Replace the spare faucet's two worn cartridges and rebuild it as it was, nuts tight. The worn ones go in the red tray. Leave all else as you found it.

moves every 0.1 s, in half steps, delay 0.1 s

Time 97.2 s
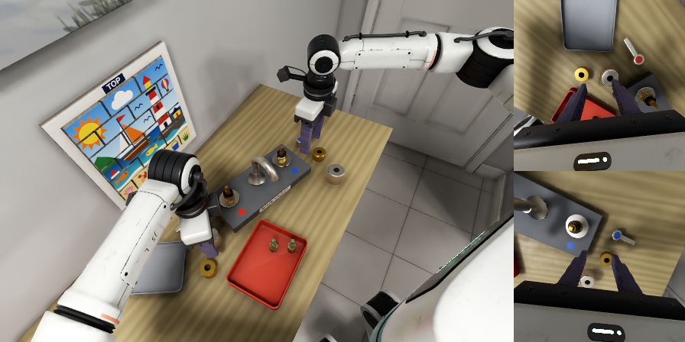C554 R528651379500600500554500584056e604580368 L461651304500600501467499594056e447579228

R525518507e521508507 L492518464498482499500
R511508505 L497508483498492499500
hold
hold
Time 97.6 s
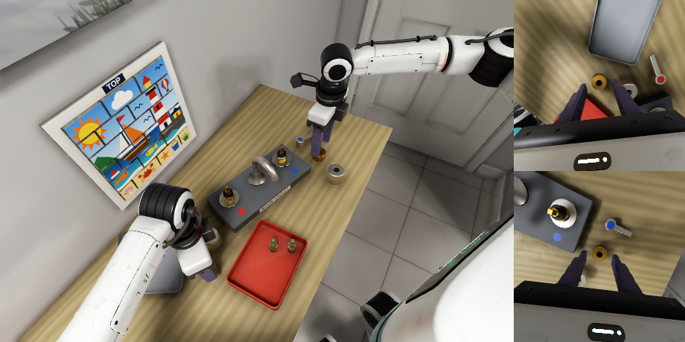C554 R533654380500600500554500584056e607582369 L460654297500600500455500589056e447581223

hold
R500518500 L500516500
R500534500 L500534500
R500540500 L500542500
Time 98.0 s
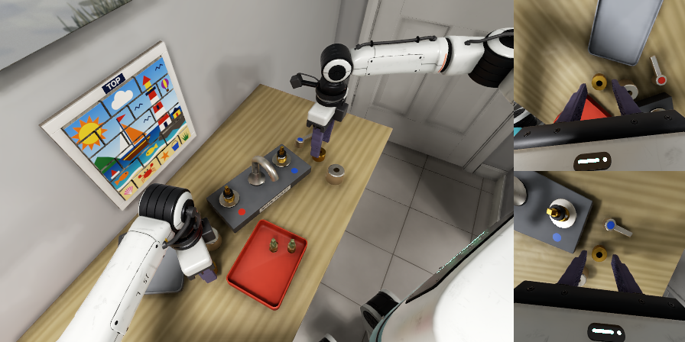C554 R533657380500600500554500584056e607584369 L460657297500600500455500589056e446582223

R500536500500502500460 L500536500500500500460
R501522498500502500460 L500522500500500500460
R500508500500500500460 L502506501502500501460
R500500500500498500460 L500500500
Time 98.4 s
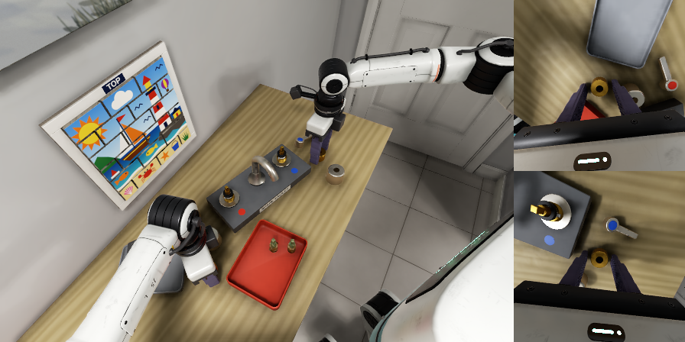C554 R533663380500600500555500583036e607586369 L460663297500600500455500589050e446584224

L500500500500500500461
R500500500500500500500 L500500500
R500498500 L500496500
R500490500 L500484500
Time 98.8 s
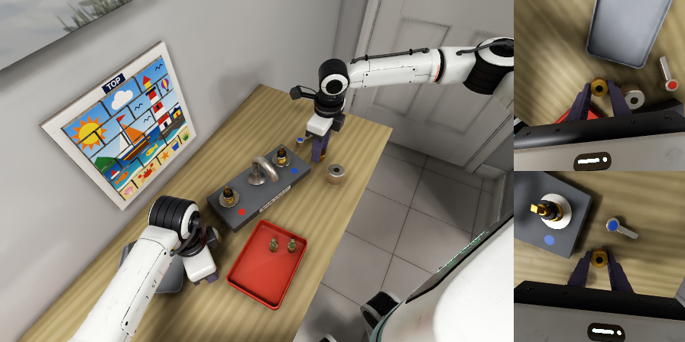C554 R533663380500600500555500584036e607586369 L460663297500600500455500589037e446584224

R500476500 L500464504500498500500
R494454499 L504438521500494500500e503472519
R486434496 L509420543500486500500e504458539
R468426492500498500500 L515424570499476502500e507460571
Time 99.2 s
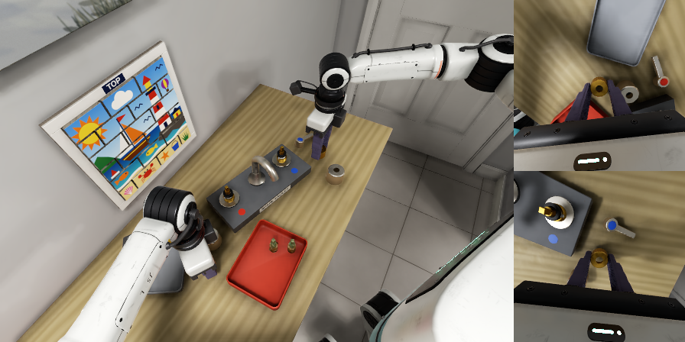C554 R532656380500600500555500584036e606582369 L460653300500600500452500588037e447578228

R447428485500496500500 L519438594499470502500e514464596
R429440481500496500500 L522456608500466500500
R419456479500496500500 L523468611502464501500
R422472478500496500500e417488456 L522480608502466501500
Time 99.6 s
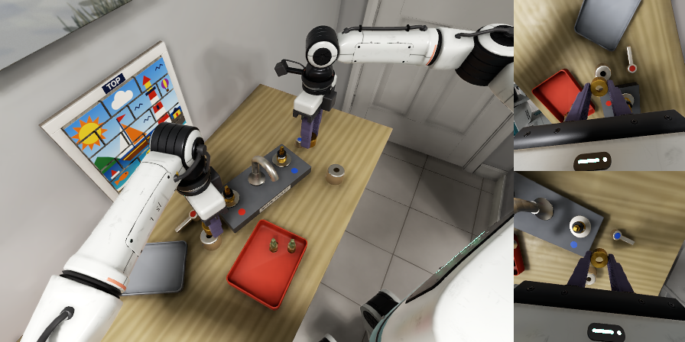C554 R520641376500600499553500585036e591577362 L465641321500600499432501574037e452572251

R430484480502496501500e426494456 L521488599502468501500
R450492489502496501500e450498465 L515494575502476501500
R470496493 L508498545502486501500
R486496496 L502500521
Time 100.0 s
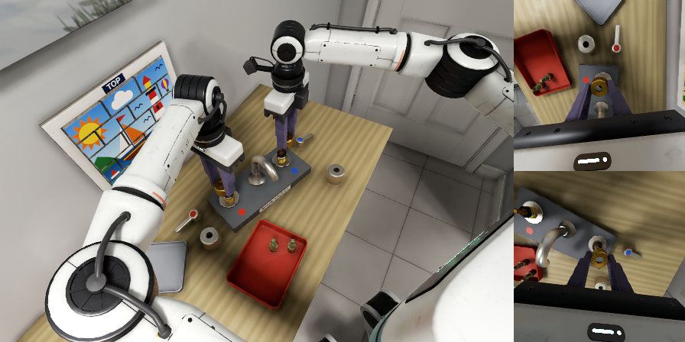C554 R506638373501600500550500587036e578576354 L469638340500600499419501558037e459570267

L500500504502498501500
R500500500
hold
hold
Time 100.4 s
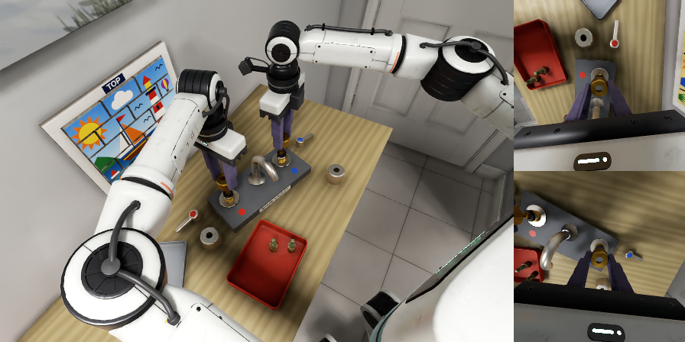C554 R505638373500600500550500587036e578576354 L470638341500600500418500557037e460571267

hold
hold
L498498499
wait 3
R500512500 L502510501500494500500
R499524502 L502522501500488500500
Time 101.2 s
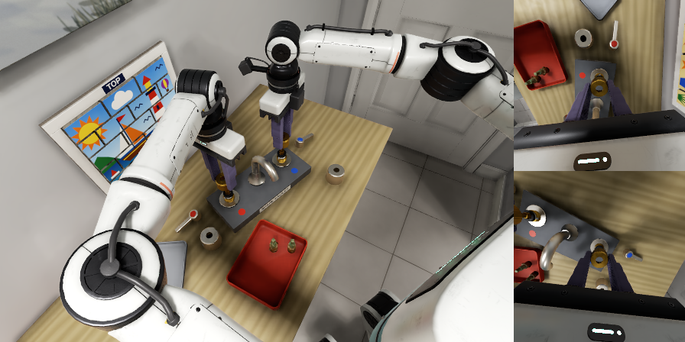C554 R505639373500600500550500587036e578577354 L469639341500600500417500555037e459571267

R499534502500502500500 L502534501
R500536500 L500538500
R500538500 L500540500
R501538498 L500538500
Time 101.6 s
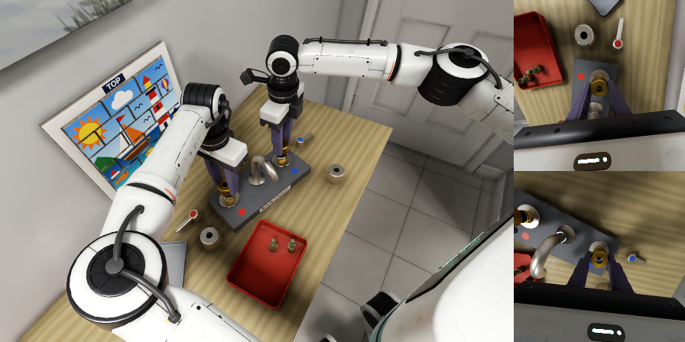C554 R505647373500600500551500586036e578581355 L470647341500600500415500552037e459574267

R500532500 L500534500
R500526500500508500500 L500528500500508500500
R500514500500550500500e500502500 L500516500500548500500
R500508500500594500500e500494500 L500506500500594500500
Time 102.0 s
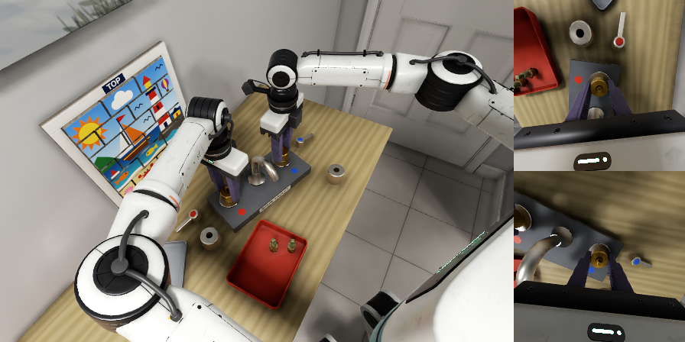C554 R505652372500600500564500577036e578583356 L470653341499600500424500565037e458577268

R499504502500614500500e498494499 L498502499501614498500
R501502503500616500500 L498502499500618500500
R501502503501618498500 L498502499500618500500
R501502503501618498500e496498498 L498502499498618499500
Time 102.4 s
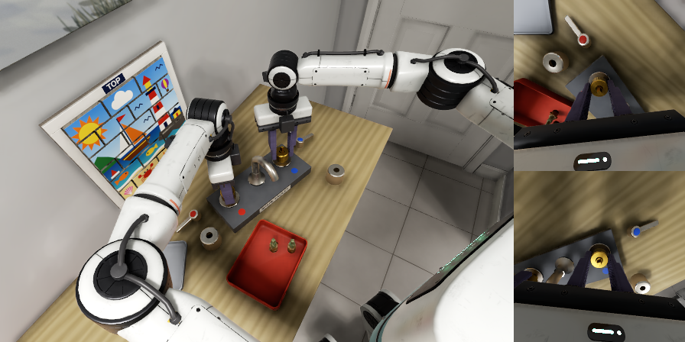C554 R505653372500600500600500500036e578583356 L470653341500600500502500600037e458579267

R501502503500618500500 L497502501498616499500
R501502503501618498500e499492497 L497502501498616499500
R501502503501618498500 L499502502500618500500
R501502503500618500500 L499502502500618500500
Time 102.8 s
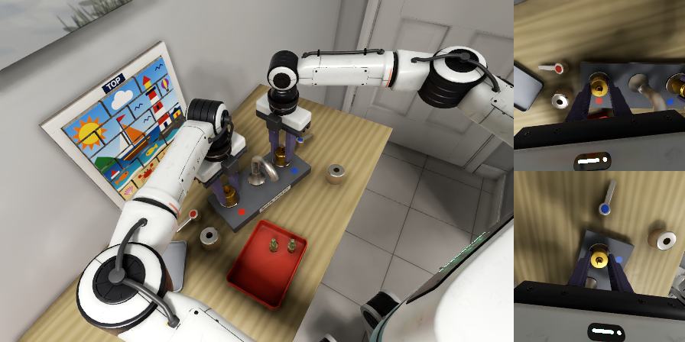C554 R505653372499600500562500422036e579581356 L470653341500600500579500561037e457581267

R501502503498618499500e499492497 L499502502500618500500
R501502503498618499500 L499502502500618500500e501500503
R501502503498618499500 L501502503499618502500
R501502503498618499500 L501502503499618502500
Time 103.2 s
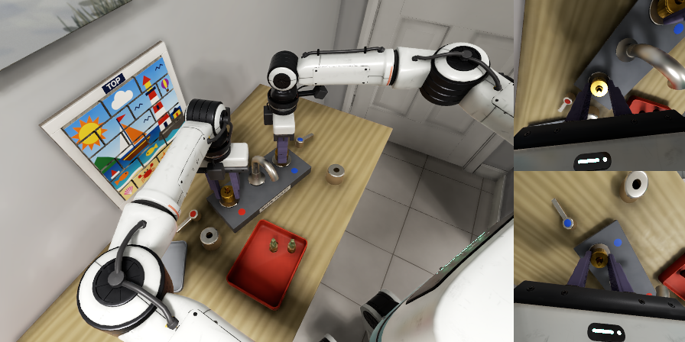C554 R505653373500600500478500403036e578580355 L469653341500600500597500476037e457582267

R501502503498618499500e495494496 L501502503499618502500
R501502503498618499500 L501502503500618500500
R501502503498618499500 L503502503500618500500
R501502503500618500500e499492497 L504502502500618500500
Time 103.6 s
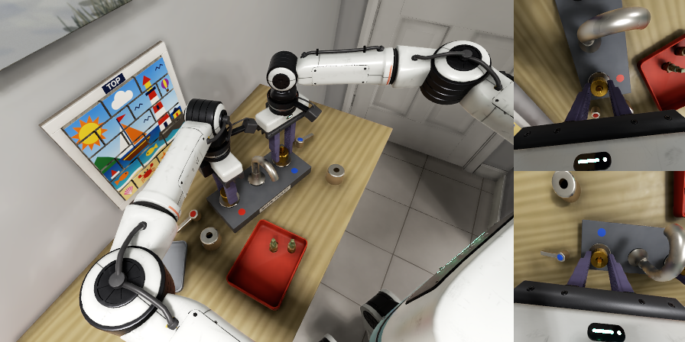C554 R505653373500600501410500457036e578579355 L469653341500600500542500409037e457583267

R499502502500618500500 L504500502500618500500
R499502502499618502500 L504500502500618500500
R499502502499618502500e499490497 L504500502500618500500
R501502503500618500500 L504500500500618500500
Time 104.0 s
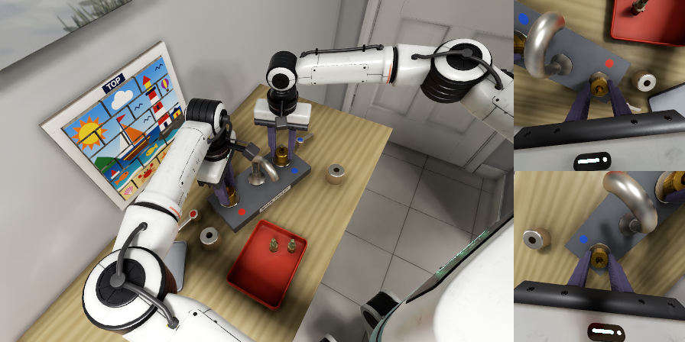C554 R505653373500600500410500544036e577577354 L469653341500600500455500411037e457585267

R499502502500618500500 L503500499500618500500
R499502502500610500511e500490496 L503502499500610500510e503498499
R499502502500568500500 L503502499500568500500
L503500499500524500500
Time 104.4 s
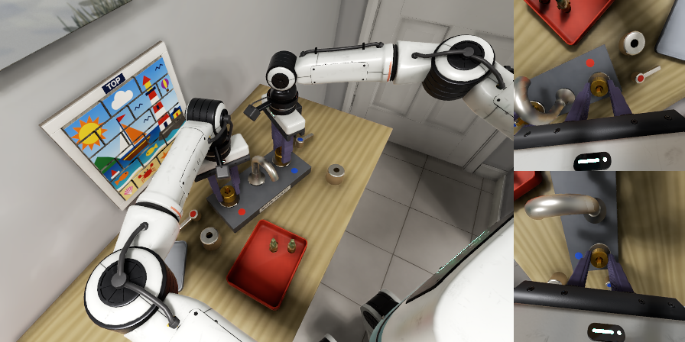C554 R505653373500600500463500593045e577575353 L469653341500600500407500464037e457585267

hold
R501498498
hold
R500500500500492500500 L500500500500490500500
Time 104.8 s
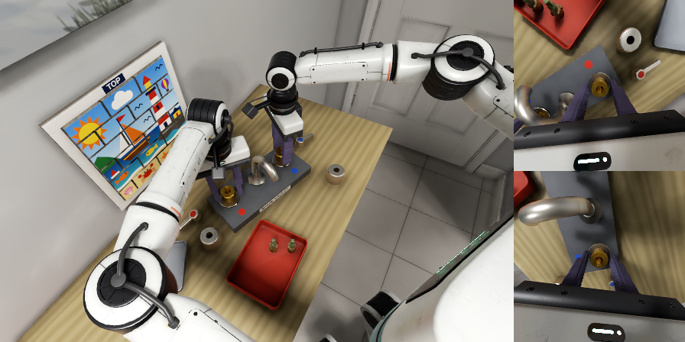C554 R505653373500600500464500593047e577575353 L470653341500600500406500466047e457585267

R500500500500450500500 L500500500500450500500
R500500500500406500500 L500500500500406500500
R500500500500388500500e503508503 L500500500500386500500
R500502500500384500500 L500500500500382500500
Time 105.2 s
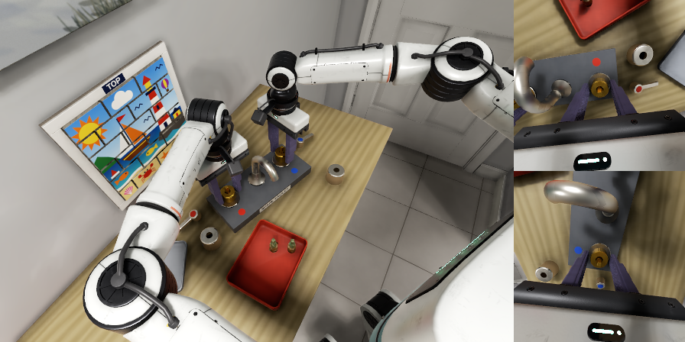C554 R505653373500600500418500557047e577577354 L470653341500600500442500419047e457584267

R500500500499382502500e502506505 L500500500500382500500
R500500500500382500500 L500500500500382500500
R500500500500382500500 L500500500500382500500
R500502500500382500500e499506502 L500500500500382500500e500490500
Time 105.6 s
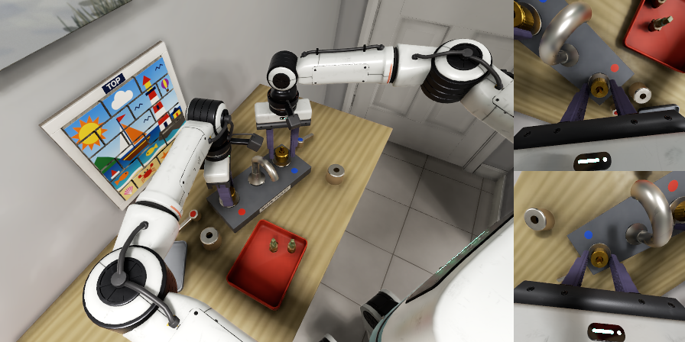C554 R505653373500600500404500471047e578579355 L470653341500600500527500404047e457584267

R500500500500382500500 L500500500502384501500
R500498500500382500500 L500500500502384501500
R500500500500382500500e502506501 L498500499500382500500
R500502500500384500500 L499500502500382500500
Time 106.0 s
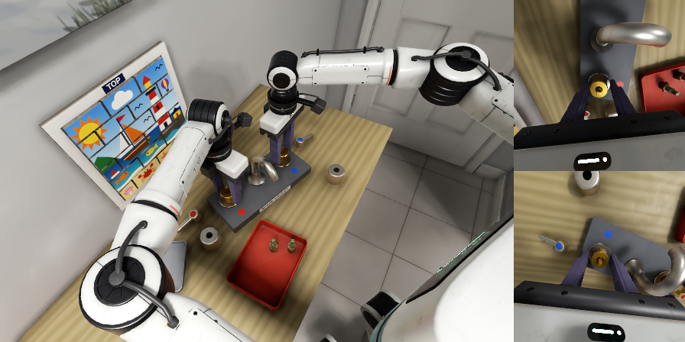C554 R505653373500600500463500407047e578580355 L470653341500600500592500461047e457582267

R500500500500384500500 L502500501500382500500
R500500500500382500500e500504500 L500500500500382500500e502490501
R500500500500382500500 L500500500500382500500
R500500500502382501500 L500500500500382500500
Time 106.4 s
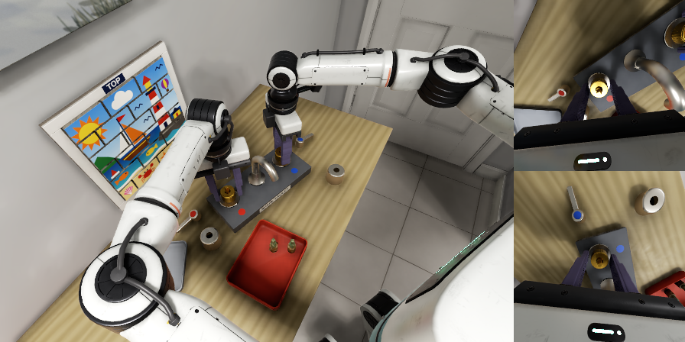C554 R505653373500600500549500413047e578581355 L470653341500600500588500548047e457581267

R500500500502382501500e501502503 L500500500500384500500
R500500500500382500500 L500500500500384500500
R500500500500382500500 L500500500500382500500
R500502500500384500500e502504501 L500500500500382500500
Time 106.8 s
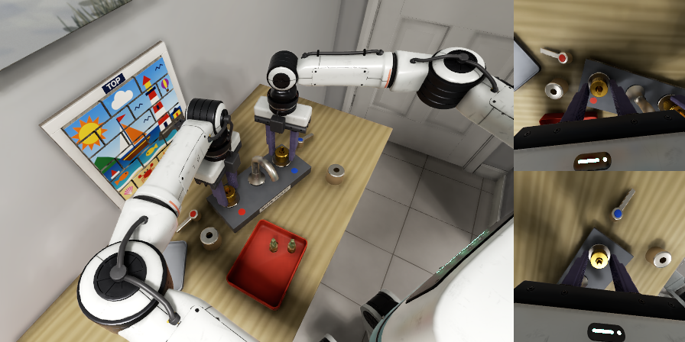C554 R505653373500600500599500484047e578583356 L470653341500600500518500598047e458580267

R500500500500384500500 L500500500500382500500
R500498500500382500500 L500500500499382502500e504488502
R500500500500382500500 L500500500499382502500
R499500502500390500460e498502499 L500500500500392500460
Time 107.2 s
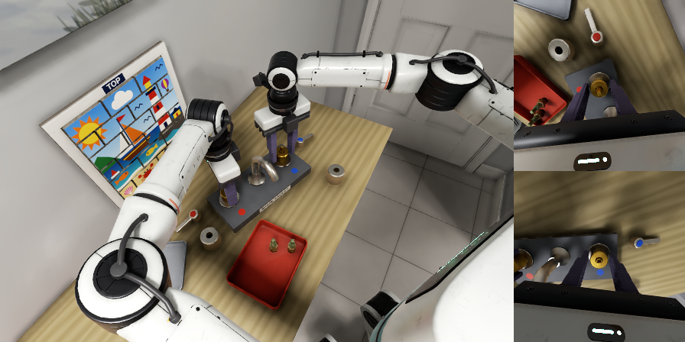C554 R505653373500600500574500567047e578584356 L470653341500600500434500575047e458578268

R500500500500432500460 L500500500500432500460
R498500499500476500460 L500500500500476500460
hold
R500500500500500500460 L500500500500500500460
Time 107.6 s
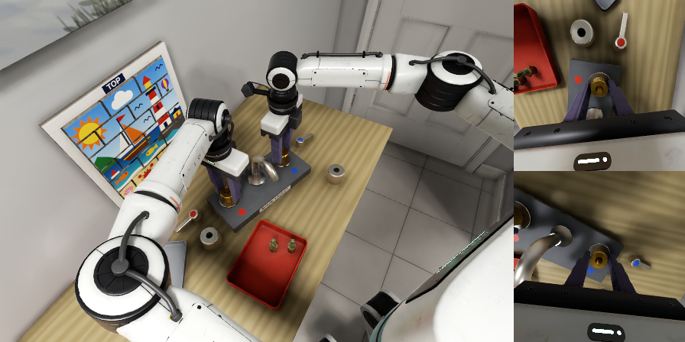C554 R505653373500600500550500587037e578584356 L470653341500600500414500552036e458577268

R502500501500502500500
hold
hold
R502500501500550500500 L500500500500550500500
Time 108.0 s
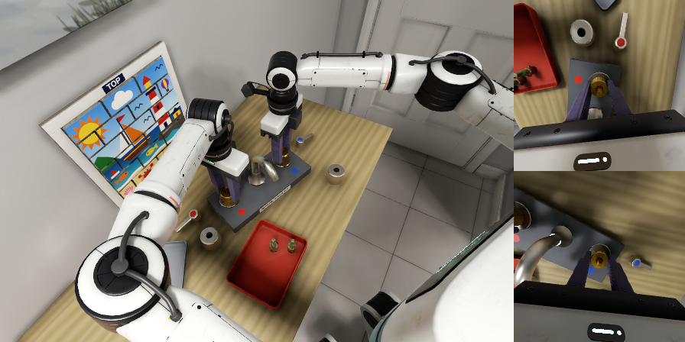C554 R505653373500600500551500586037e578584356 L470653341500600500414500552036e458577268

R502500501500600500500e500494500 L500500500500600500500
R502500501500616500500 L500500500500616500500
R502500501500618500500 L500500500500618500500
R500500500500618500500e498496499 L500500500498618499500
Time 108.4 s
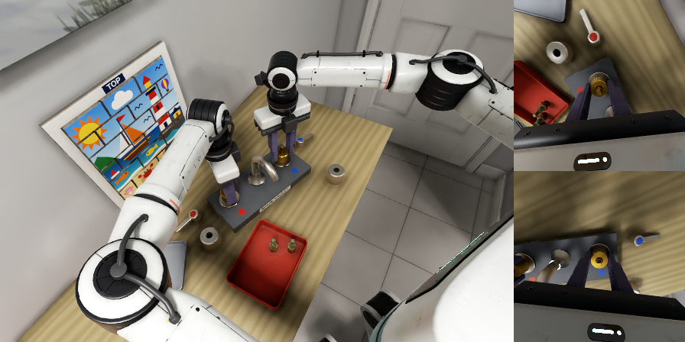C554 R505653373500600500598500522037e578583356 L470653341500600500480500598036e458579267

R500500500500618500500 L500500500498618499500e500504500
R500500500500618500500 L500500500498618499500
R500500500500618500500e503492499 L499500502498618499500
R500500500500618500500 L499500502498618499500
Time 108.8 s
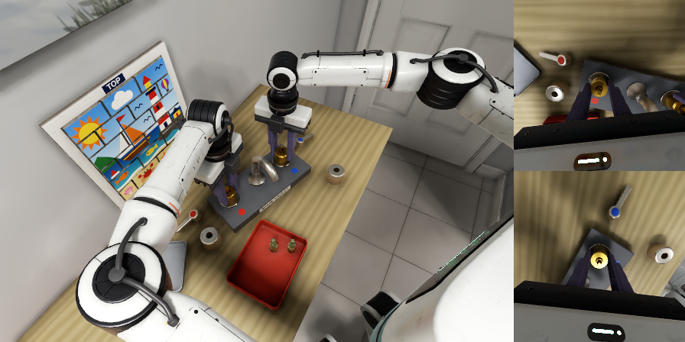C554 R505653373500600500578500437037e578582356 L470653341500600500564500577036e457581267

R500500500500618500500 L499500502500616500500
R499500502500618500500e501492498 L499500502500616500500
R499500502500616500500 L499500502500618500500
R499500502500616500500 L501498503500618500500e501500503
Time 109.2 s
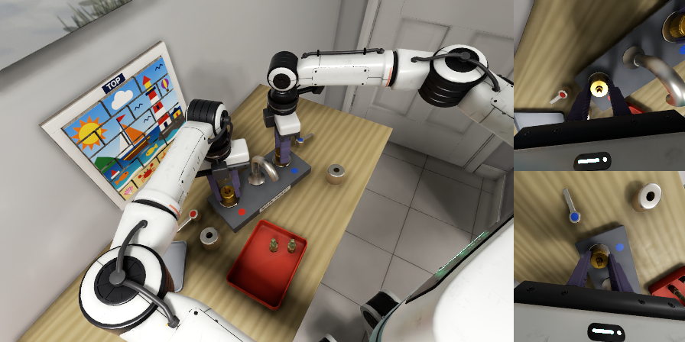C554 R505653372500600500500500400037e579580356 L470653341500600500600500498036e457583267

R499500502500618500500 L501498503500618500500
R499500502500618500500e495490496 L501498503500618500500
R499500502500618500500 L501498503500618500500
R499500502500618500500 L501498503500618500500
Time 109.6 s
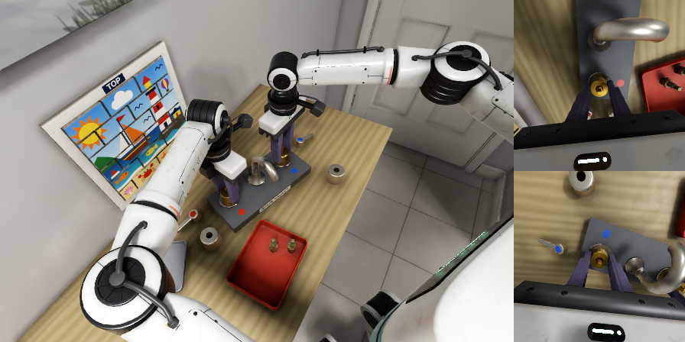C554 R505653372500600500422500437037e578579355 L469653341500600500561500421036e457583267

R499500502500618500500e495492496 L502498501500618500500
R499498502500618500500 L502498501500618500500
R501498503500618500500 L502498501500618500500
R501498503500618500500e495492496 L502498501500618500500
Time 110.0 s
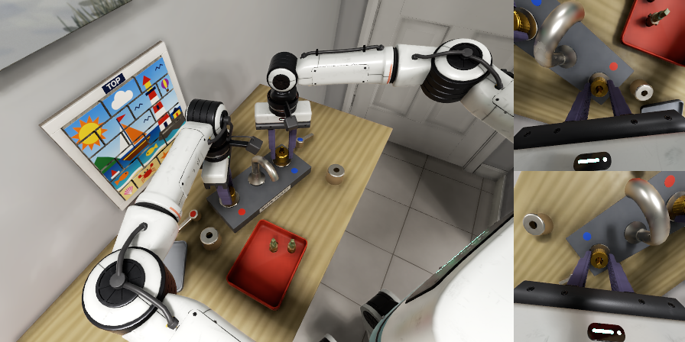C554 R505653372500600500402500522037e578578355 L469653341500600500476500403036e457585267

R501498503500618500500 L502498501500618500500e501498503
R501498503500618500500 L503498499500618500500
R501498503500610500510e496490494 L503498499500610500511
R501498503500568500500 L503498499500568500500
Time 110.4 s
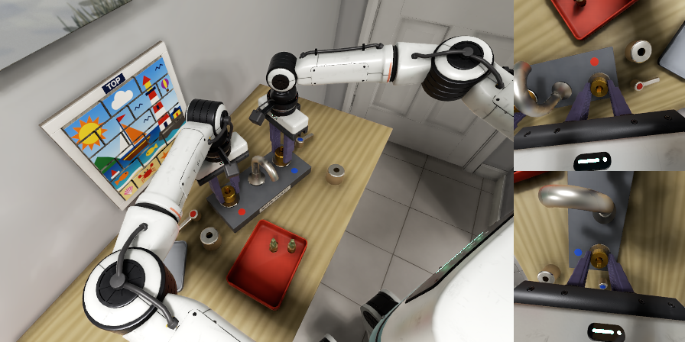C554 R505653372500600500454500589037e577575353 L469653341500600500410500456036e457585267

R501498503500524500500
hold
R501500498500492500500 L498500499500492500500
R501502498500452500500 L498500499500454500500
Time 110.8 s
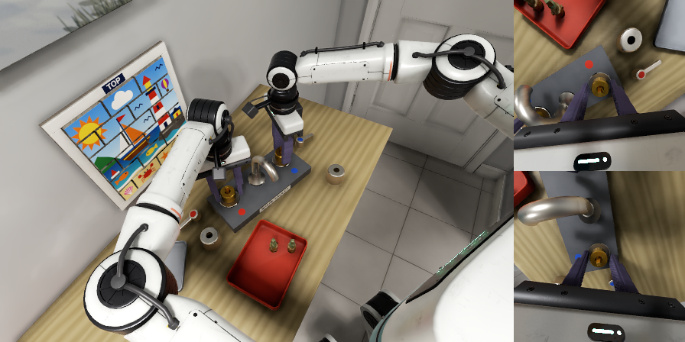C554 R505653373500600500462500593047e577575353 L470653341500600500407500463047e457585267

R500500500500410500500 L500500500500412500500
R500500500500392500500e498508504 L500500500500394500500
R500500500500390500500 L500500500500390500500
R500500500500390500500 L500500500500390500500e502488501
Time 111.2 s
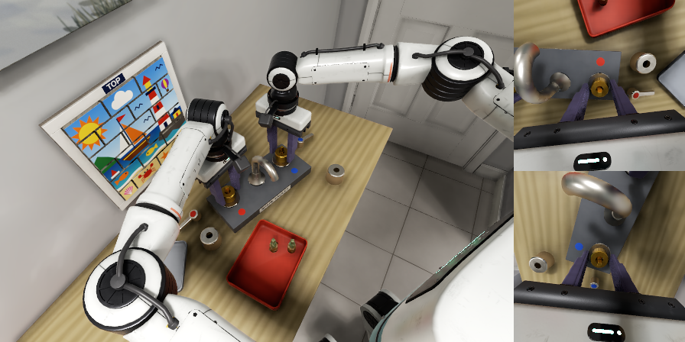C554 R505653373500600500409500541047e578577354 L470653341500600500456500410047e457585267

R500500500500388500500 L500500500500390500500
R500500500500388500500e497504501 L500500500500390500500
R500502500500390500500 L500500500500390500500
R500500500500390500500 L500500500500390500500
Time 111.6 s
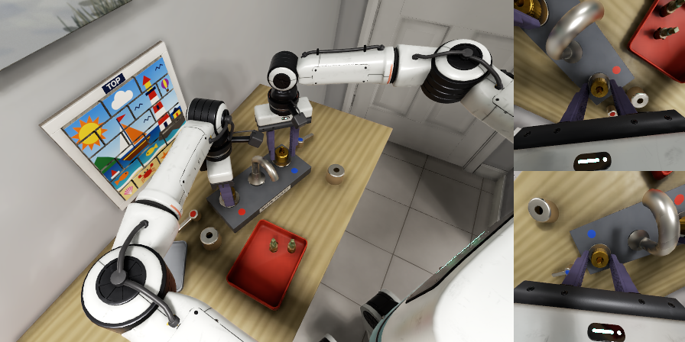C554 R505653373499600500409500459047e578578355 L470653341500600500538500407047e457583267

R500500500500388500500e497506501 L500500500500390500500
R499500502500388500500 L500500500500390500500
R500500500500390500500 L500500500502390501500
R501500498500390500500e500502500 L500502500502390501500
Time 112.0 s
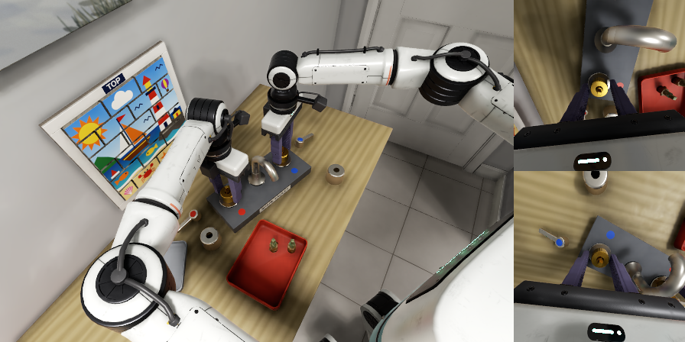C554 R505653373500600499470499405047e578580355 L470653341500600500594500466047e457582267

R500500500502388501500 L500500500500390500500
R498500499502388501500 L500500500500390500500
R500502500500390500500 L500500500500390500500
R500500500500390500500e498502499 L500500500500390500500e501488498
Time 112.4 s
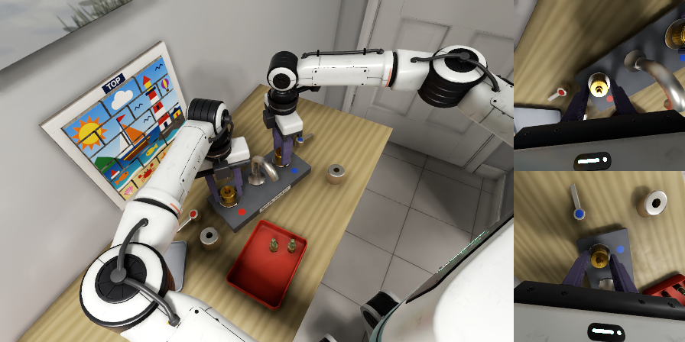C554 R505653373500600500552500414047e578582356 L470653341500600500588500548047e457582267

R500500500500388500500 L500500500500390500500
R500498500500388500500 L500498500500390500500
R500500500500390500500e504502500 L500500500500390500500
R500500500502390501500 L500500500500390500500
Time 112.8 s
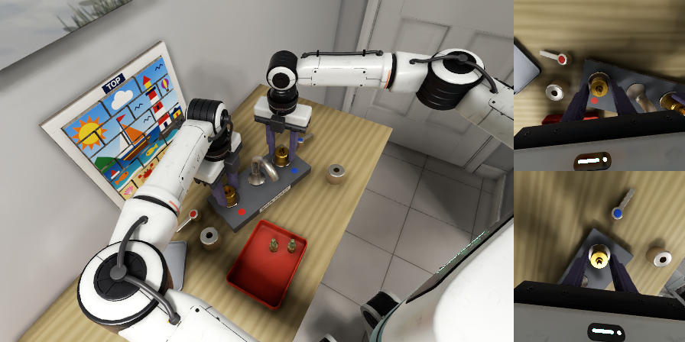C554 R505653373500600500598500482047e578582356 L470653341500600500523500597047e458580267

R500500500502388501500 L500500500500390500500
R500500500500388500500 L500500500499390502500
R499500502498390499500e497500497 L500500500499390502500
R499500502500390500500 L500500500500390500500e503486499
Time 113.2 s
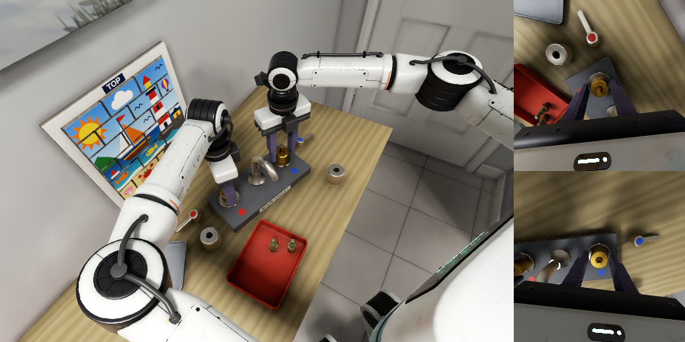C554 R505653373500600500578500562047e578583356 L470653341500600500443500582047e458579267

R500500500500396500460 L500500500500398500460
R501500498500436500460 L500500500500438500460
R500500500500478500460 L500500500500478500460
hold
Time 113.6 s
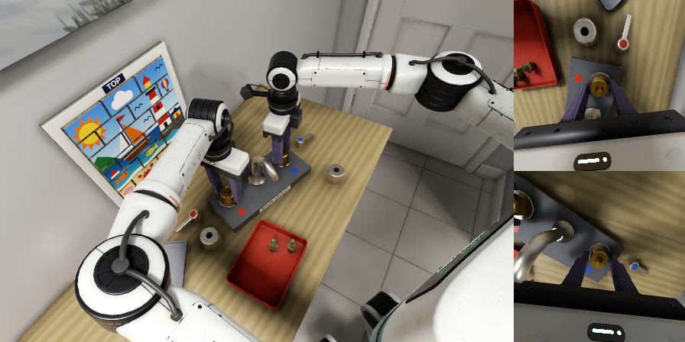C554 R505653373500600500539500592043e578584356 L470653341500600500411500545037e458577268

R500500500500500500460 L500500500500500500463
R501500503500502500490
R501500503500502500490
R501500503500500500490
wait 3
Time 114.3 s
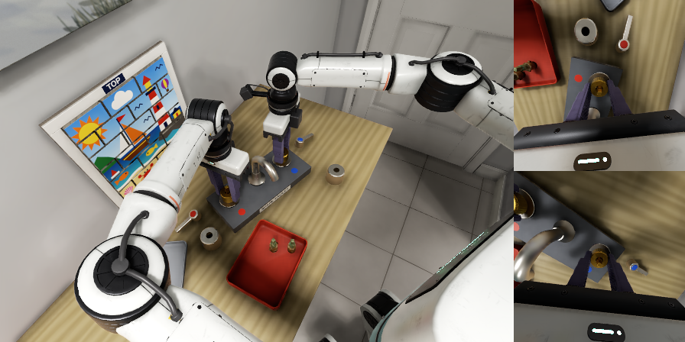C554 R505653373500600500539500592036e578584356 L470653341500600500411500545036e458577268

hold
R501500503500544500500 L500500500500542500500
R501500503500586500500 L500500500500586500500
R501500503500600500500e500494500 L500500500500600500500
R501500503500602500500 L500500500500600500500
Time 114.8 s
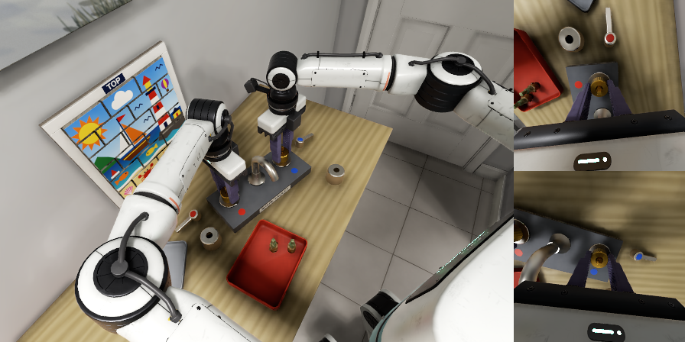C554 R505653373500600500579500562036e578584356 L470653341500600500444500583036e458578267

R501500503500602500500 L500500500500600500500
R501500503500602500500e500494500 L500500500500600500500
R502500501500602500500 L500500500500600500500
R500500500500598500500 L500500500500596500500
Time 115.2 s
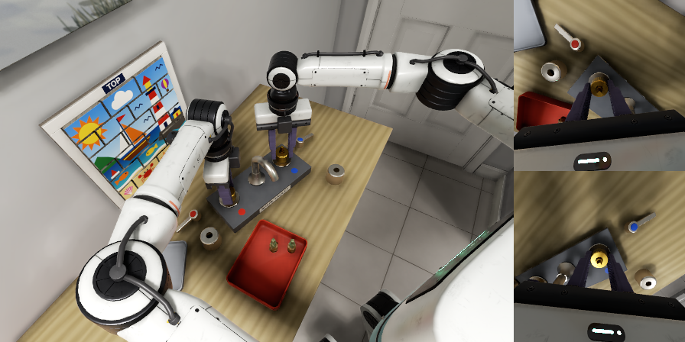C554 R505653373500600500599500490036e579583356 L470653341500600500517500598036e457580267

R499500502500574500500 L500500500500572500500
R499500502500546500500e499492497 L500500500500546500500
R499500502500534500500 L499500502500536500500
R499500502500534500500 L499500502500534500500
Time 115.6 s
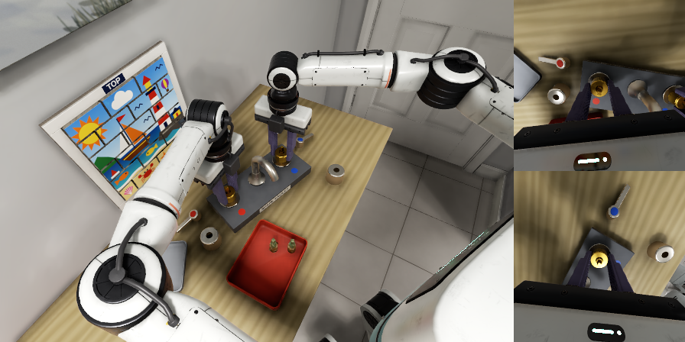C554 R505653373500600500586500449036e579582356 L470653341500600500557500582036e457581267

R499500502500534500500 L500498500500532500500
R499500502500538500500 L500498500500536500500
R499500502500560500500 L500498500500562500500
R499500502500586500500 L499498502500588500500
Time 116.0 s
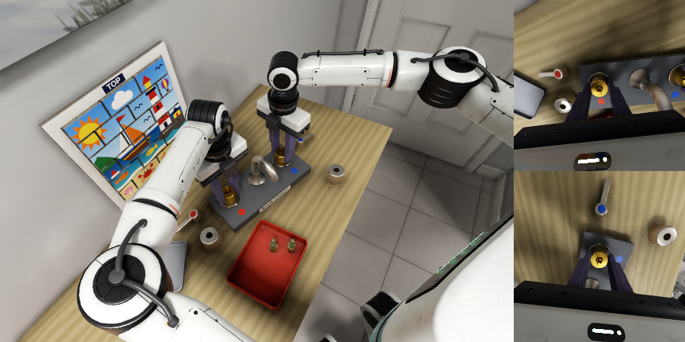C554 R505653373500600500564500423036e579582356 L470653341500600500582500558036e457582267

R499500502500598500500e497492497 L499498502500598500500e500498504
R499500502500600500500 L499498502500600500500
R499500502500600500500 L501498503500600500500
R499500502498600499500e494492495 L501498503500600500500
